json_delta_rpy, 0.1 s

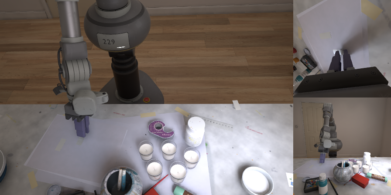R 624 -44 21, 36 -9 -93, -90 22 -38, 13. Camera 993 216 637, -64 -6 -77, -4 100 -5

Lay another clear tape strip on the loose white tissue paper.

{"arm": {"position": {"x": -4.5, "y": 0.6, "z": 1.5}}}
